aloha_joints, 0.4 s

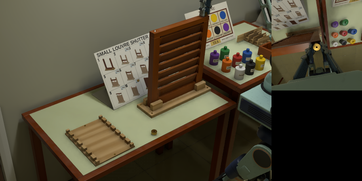R joints -16 24 -33 79 13 81 159, 541 -65 454, 0 0 -100, 7 -100 0, 27. Torso joints 387. Base. Camera -685 1302 1169, 66 -51 -55, -61 -80 1
[-0.274, 0.426, -0.575, 1.372, 0.233, 1.410, 2.769, 0.20, 0.387, 0.000, 0.000, 0.000]

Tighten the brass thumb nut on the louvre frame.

[-0.274, 0.427, -0.575, 1.372, 0.230, 1.411, 2.766, 0.27, 0.387, 0.000, 0.000, 0.000]
